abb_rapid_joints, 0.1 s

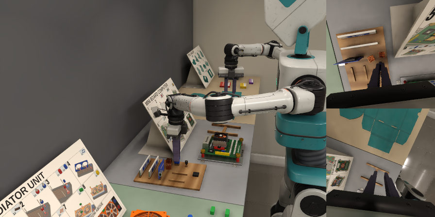R joints 96 71 -87 122 -83 96 128, 370 -310 168, 0 0 -100, -97 -23 0, 26. L joints 89 32 -102 82 91 -77 -128, 528 181 45, 0 0 -100, 4 -100 0, 6. Torso joints 402. Base. Camera 190 1304 722, 31 -88 -36, -95 -32 -3
T_ROB_R: MoveAbsJ [96.3,71.5,-87.1,121.9,-83.5,96.5,127.6], vmax, fine, tool0;
T_ROB_R: g_MoveTo 26.4;
T_ROB_L: MoveAbsJ [89.3,32.3,-102.4,81.8,91.3,-77.3,-128.5], vmax, fine, tool0;
T_ROB_L: g_MoveTo 5.6;
Set_torso [402.3];
Set_base [0.0,0.0,0.0];

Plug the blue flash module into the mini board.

T_ROB_R: MoveAbsJ [96.3,71.5,-87.1,122.0,-83.5,96.5,127.7], vmax, fine, tool0;
T_ROB_R: g_MoveTo 26.0;
T_ROB_L: MoveAbsJ [90.3,32.6,-101.8,82.4,91.8,-78.4,-128.3], vmax, fine, tool0;
T_ROB_L: g_MoveTo 0.4;
Set_base [0.2,0.0,0.0];
